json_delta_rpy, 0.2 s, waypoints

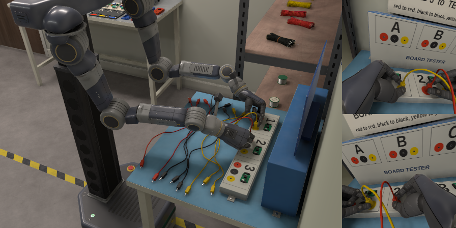R 623 28 49, 23 70 -68, 96 -27 6, 0, tips 17 37 124, 16 57 126, 7 45 63, -10 43 56, -22 42 51. L 621 120 48, 24 -70 -67, -96 -27 -7, 0, tips 17 -39 124, 16 -58 126, 7 -45 63, -10 -43 56, -22 -41 51. Base. Camera 850 -964 896, -39 70 -59, 89 45 -5

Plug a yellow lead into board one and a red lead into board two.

{"right": {"position": {"x": -3.8, "y": 1.3, "z": -13.4}, "rotation": {"roll": -0.7, "pitch": 1.3, "yaw": 0.4}, "thumb": {"thumb_x": 3.1, "thumb_y": 34.3, "thumb_z": -17.9}, "index": {"index_x": 6.7, "index_y": -34.7, "index_z": -19.8}, "middle": {"middle_x": 0.0, "middle_y": 0.0, "middle_z": -0.2}, "ring": {"ring_x": -0.4, "ring_y": -0.5, "ring_z": -0.1}, "little": {"little_x": 0.3, "little_y": -0.9, "little_z": 0.0}}, "left": {"position": {"x": -3.6, "y": -1.7, "z": -11.8}, "rotation": {"roll": 0.4, "pitch": 1.2, "yaw": -0.4}, "thumb": {"thumb_x": 2.3, "thumb_y": -33.4, "thumb_z": -18.3}, "index": {"index_x": 7.4, "index_y": 36.4, "index_z": -20.1}, "ring": {"ring_x": -0.1, "ring_y": -0.1, "ring_z": -0.4}, "little": {"little_x": 0.7, "little_y": 0.8, "little_z": 0.8}}, "base": {"forward": -0.2, "left": 0.1, "turn_left": 0.0}}
